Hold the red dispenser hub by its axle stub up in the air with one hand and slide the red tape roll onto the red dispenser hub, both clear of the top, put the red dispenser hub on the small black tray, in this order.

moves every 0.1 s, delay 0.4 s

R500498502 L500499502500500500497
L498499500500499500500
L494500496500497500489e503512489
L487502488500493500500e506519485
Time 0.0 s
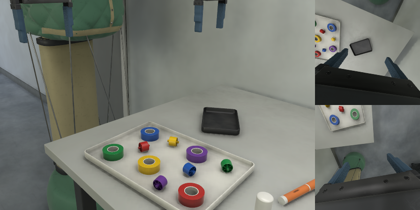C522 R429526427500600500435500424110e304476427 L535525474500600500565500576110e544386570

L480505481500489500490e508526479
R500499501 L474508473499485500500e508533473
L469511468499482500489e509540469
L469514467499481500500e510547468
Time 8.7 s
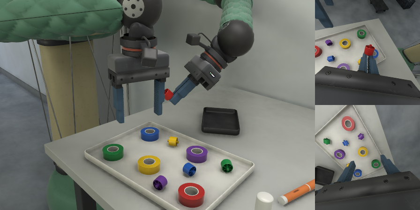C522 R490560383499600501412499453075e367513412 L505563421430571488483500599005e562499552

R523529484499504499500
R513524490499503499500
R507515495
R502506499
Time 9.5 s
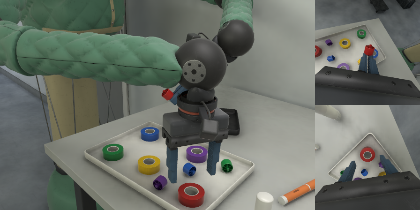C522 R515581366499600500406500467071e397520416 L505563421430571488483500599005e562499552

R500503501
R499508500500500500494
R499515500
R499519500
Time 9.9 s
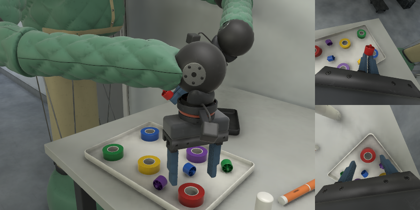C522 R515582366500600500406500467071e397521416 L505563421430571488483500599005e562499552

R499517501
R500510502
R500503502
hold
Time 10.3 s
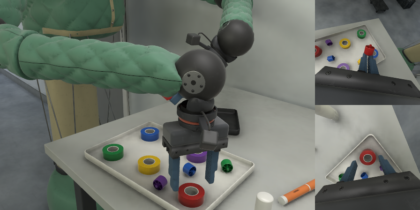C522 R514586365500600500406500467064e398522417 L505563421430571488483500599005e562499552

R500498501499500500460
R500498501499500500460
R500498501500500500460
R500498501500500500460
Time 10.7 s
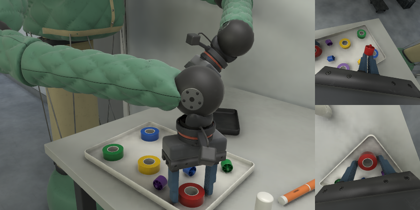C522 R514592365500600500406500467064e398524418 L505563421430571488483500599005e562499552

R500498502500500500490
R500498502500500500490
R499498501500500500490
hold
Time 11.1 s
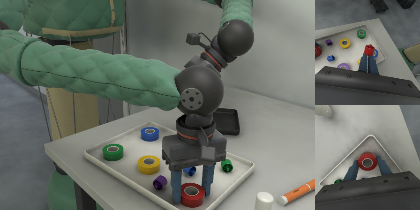C522 R514592365500600499406499467051e398524418 L505563421430571488483500599005e562499552

hold
hold
hold
R500498502
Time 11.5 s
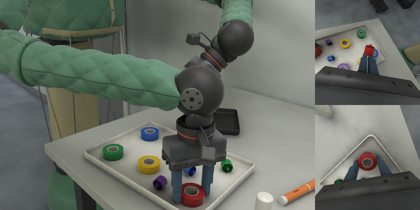C522 R514592365500600500406499467051e398524418 L505563421430571488483500599005e562499552

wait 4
R500497502
R500496503
hold
hold
R500497501
R500492501
R500485502500501499500
R499474504500501497500
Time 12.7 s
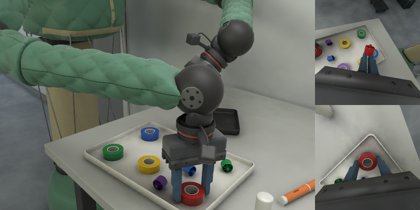C522 R514592366500600500406499467051e398524417 L505563421430571488483500599005e562499552

R497465508501501496500
R493460516502501493500e484499498
R490462526503502489500
R486468535504503485500
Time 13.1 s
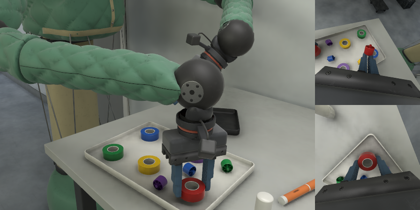C522 R514588366501600500405500467051e397523417 L505563421430571488483500599005e562499552

R483471543505504483500 L499498501
R481474547506504482500
R482474547506504482500
R482474548505504481500
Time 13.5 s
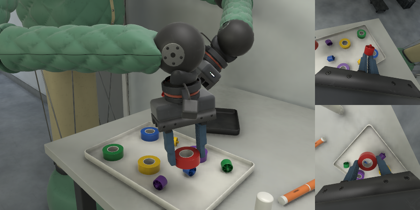C522 R511573373513599502406513470051e386521415 L505563421430571488483500599005e562499552

R482474548505503481500 L501499502
R481474547505503482500
R482474547505503482500
R487480542505503484500
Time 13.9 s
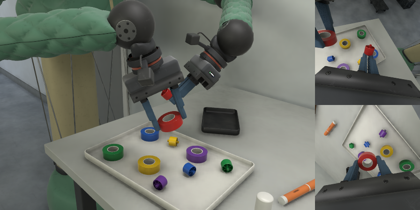C522 R503562392538592507411539477051e362523416 L505563421430571488483500599005e562499552

R494488535504503486500 L500498501
R502497524503502491500
R507504515502501495500
R508506508
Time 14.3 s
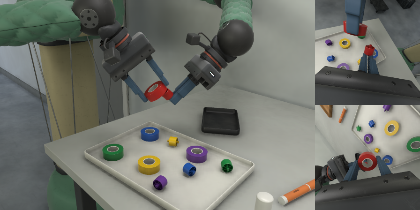C522 R496552411561579510423562484051e339520420 L505563421430571488483500599005e562499552

R506505504500500499500
R504502502
R502501502 L500498502499500500500
hold
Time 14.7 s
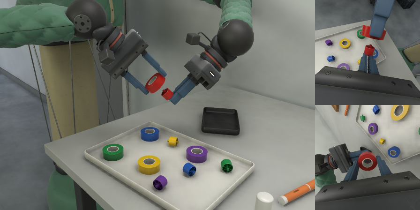C522 R496552420570571512430571489051e332521423 L505563421430571488483500599005e562500552

L499498502
hold
hold
hold
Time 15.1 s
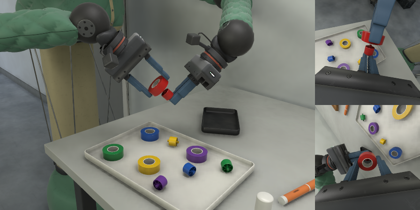C522 R498553420570570512430571489051e334523424 L505563421430571488484501599005e562500552

R503502502
R507505503
R507505503
R505503502
R504503502 L500498502
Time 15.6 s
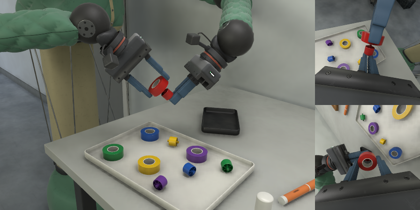C522 R498553420570570512430571489051e334523424 L505563421430571488483501599005e562500552

R505503503 L500498502
R506504503
R506504502
R505503502
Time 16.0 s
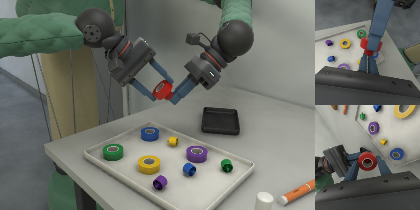C522 R501556420570571512430571489051e336526424 L505563421430571488484501599005e562500552

R503502502
R502500502
hold
hold
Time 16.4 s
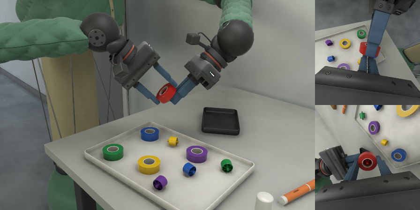C522 R503558421570571512430571489051e339528424 L505563421430571488484501599005e562500552

hold
R500499502500500500521
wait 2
R500498501
R498496501
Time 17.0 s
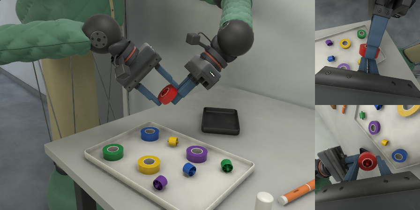C522 R504559421570570512430571489051e340529424 L505563421430571488483501599005e562500552

R494492501
R487485499 L501499503500501499500
R478477498 L504499505501502498500
R473472497 L509500509503504496500
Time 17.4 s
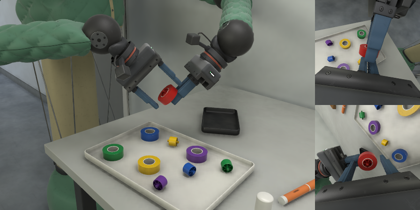C522 R504559421570570512430571489072e340529424 L505563421430571488484501599005e562500552

R472470497 L515502514504506492500
R476474497 L522504518505508489500e495485489
R484482500 L527505521506510487500e495481489
R492490501 L528505522507511486500e493483486
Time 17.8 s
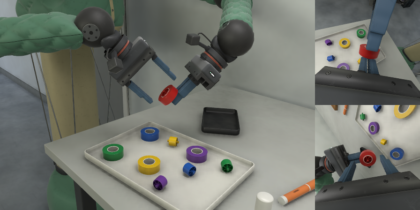C522 R499554420570570512430571489072e334524424 L506564422431572489485500599005e562499552

R497495501 L529506522507512486500e492484486
L529505522507512486500
L530504523507512485500
L529504523507511485500
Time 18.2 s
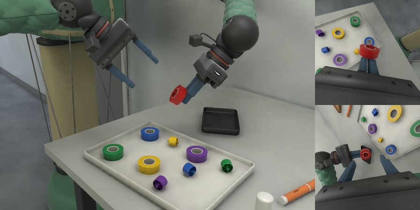C522 R489544419570570512430571489072e325514424 L514566429441581502496494600005e563492551

L530504523507511485500e492487489
L530504523507512485500e491487487
L530504522507512485500e491488489
R499499501 L528507521507511486500e490494487
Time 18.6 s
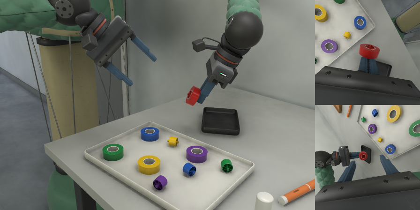C522 R488543418570570512430571489072e324513424 L526569437460590519510484598005e563484549

L526510519507511486500e488498485
L521514516507511486500e485503482
L517517512506510487500e483507480
R500498501 L512517509505508490500e484509483
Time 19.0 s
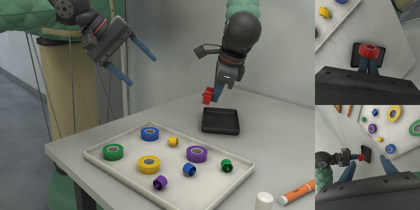C522 R488543418570570512430571489072e324513424 L539571446484593533521470593005e563476548

L507513506503505493500
L503507504501503496500
L501501502
hold
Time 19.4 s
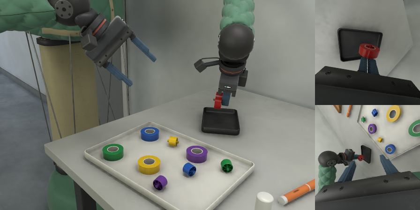C522 R488543418570570512430571489072e324513424 L548577453508590543528456586005e560474544

R500498502
hold
hold
hold
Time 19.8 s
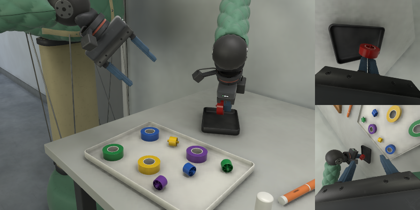C522 R488543418570570512430571489072e324513424 L550582454516588545529452583005e558474542

L499499501
hold
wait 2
L500504502
L500509502
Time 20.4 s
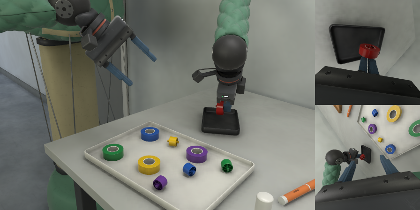C522 R488543418570570512430571489072e324513424 L550582454516588545529452583005e558474542

L500513501
L500512501
L499509502
L499504502
L500500501
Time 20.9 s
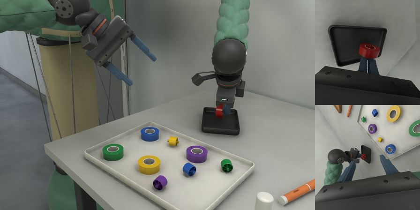C522 R488543418570570512430571489072e324513424 L550585454516588545529452583005e558476542

hold
hold
L500499502500500500517
hold
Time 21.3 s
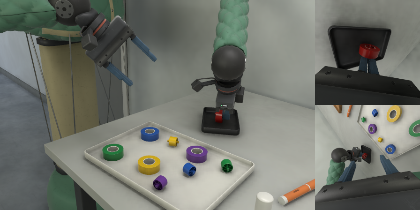C522 R488543418570570512430571489072e324513424 L550588454516588545529452583005e557479541

hold
L500498501
L500497501
L502493498
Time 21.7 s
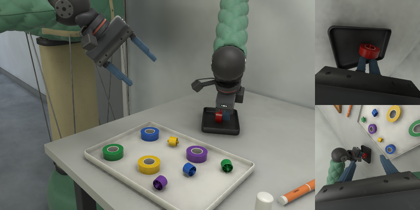C522 R488543418570570512430571489072e324513424 L550589454515588545529452583021e557480541

L505487493500500500508
L506476486e485496484
L505465480500500500510
L502456475
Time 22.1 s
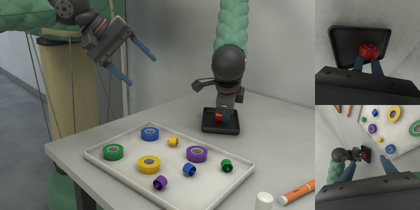C522 R488543418570570512430571489072e324513424 L550588454516588545529452583022e557480541

L500456476500500500503
L500463482
L501476490e484497486
L500488495
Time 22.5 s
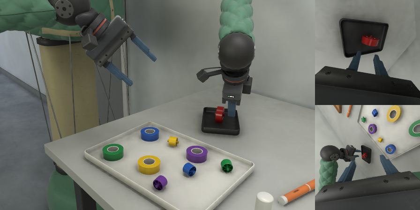C522 R488543418570570512430571489072e324513424 L553577447515588546529452583038e554475538

hold
L500499502
hold
L500498502
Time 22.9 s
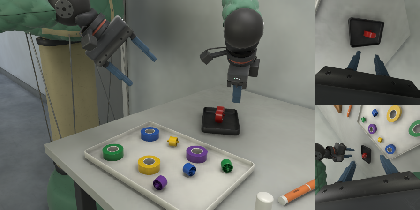C522 R488543418570570512430571489072e324513424 L553564439515588546529452583041e550470534

hold
hold
L500498502
hold
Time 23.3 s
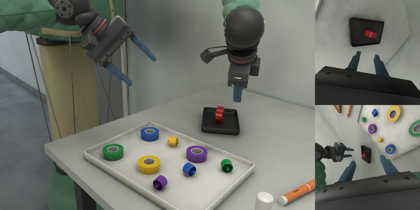C522 R488543418570570512430571489072e324513424 L553564439515588546529452583041e550469533

hold
hold
hold
hold
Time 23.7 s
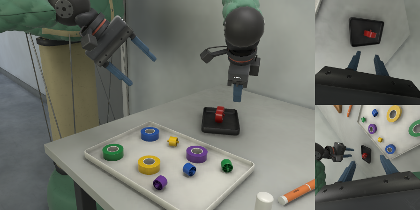C522 R488543418570570512430571489072e324513424 L553564439515588546529452583041e550469533

hold
hold
hold
hold
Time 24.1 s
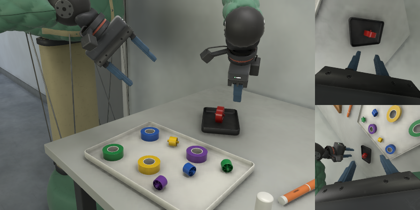C522 R488543418570570512430571489072e324513424 L553564439515588546529452583041e550469533

done
